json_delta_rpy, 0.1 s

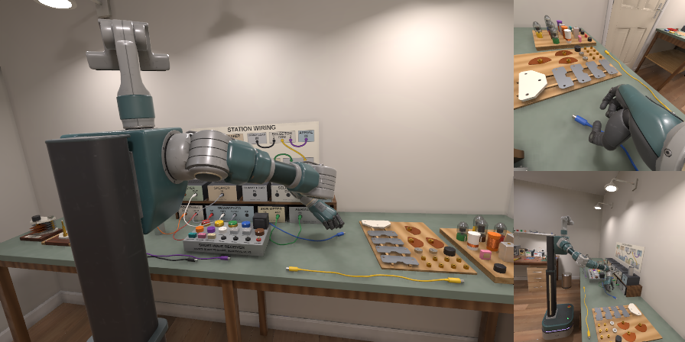R 544 -500 58, 30 -34 -89, -75 -67 0, 14, tips 18 26 106, 17 68 107, 6 43 74, -10 40 66, -22 39 59. Base. Camera -463 -386 529, 96 20 -21, 19 -98 -6

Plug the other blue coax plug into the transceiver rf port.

{"arm": {"position": {"x": 0.1, "y": -0.4, "z": -0.5}}}
